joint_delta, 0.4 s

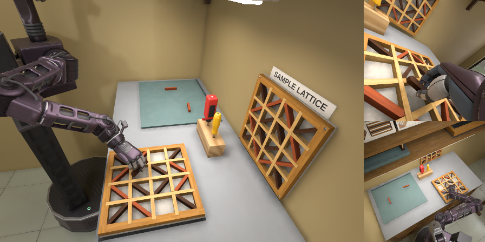R joints 74 140 -115 125 12 -49 112, 98 -589 55, 10 -23 -97, 18 -95 24, 8, tips 12 29 105, 20 49 106, 6 49 106, -9 35 49, -18 35 44. Torso joints 633. Base. Camera -123 -988 614, 59 53 -61, 70 -71 5

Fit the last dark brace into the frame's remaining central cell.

R512484482494492476506492t501510497i499496499m500495498r500500500l501499501 B500500500
